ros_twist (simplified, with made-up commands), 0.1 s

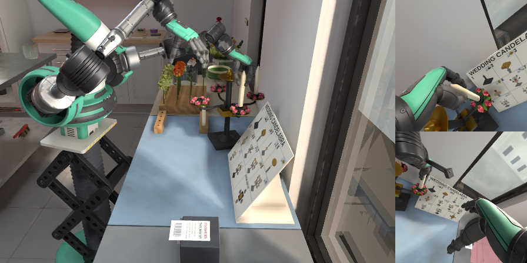R 452 -40 469, -1 0 -100, 100 0 -1, 96, tips 15 -12 123, 21 106 124, 4 106 125, -13 107 122, -28 104 102. L 617 174 341, 4 4 -100, -97 -24 -5, 12, tips 15 -33 124, 24 -59 125, 6 -60 126, -10 -43 56, -22 -42 51. Base. Camera 718 -1024 743, -20 86 -46, 97 23 1

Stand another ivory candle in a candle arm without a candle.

right_twist: {linear: {x: 0.000, y: 0.000, z: 0.000}, angular: {x: 0.00, y: 0.00, z: 0.00}}
right_gripper: {position: 0.096}
right_thumb: {thumb_x: 0.000, thumb_y: 0.000, thumb_z: 0.000}
right_index: {index_x: 0.000, index_y: 0.000, index_z: 0.000}
right_middle: {middle_x: 0.000, middle_y: 0.000, middle_z: 0.000}
right_ring: {ring_x: 0.000, ring_y: 0.000, ring_z: 0.000}
right_little: {little_x: 0.000, little_y: 0.000, little_z: 0.000}
left_twist: {linear: {x: -0.007, y: -0.007, z: -0.011}, angular: {x: 0.00, y: 0.00, z: 0.00}}
left_gripper: {position: 0.000}
left_thumb: {thumb_x: 0.000, thumb_y: 0.000, thumb_z: 0.000}
left_index: {index_x: 0.000, index_y: 0.000, index_z: 0.000}
left_middle: {middle_x: 0.000, middle_y: 0.000, middle_z: 0.000}
left_ring: {ring_x: 0.000, ring_y: 0.000, ring_z: 0.000}
left_little: {little_x: 0.000, little_y: 0.000, little_z: 0.000}
cmd_vel: {linear: {x: 0.000, y: 0.000}, angular: {z: 0.00}}
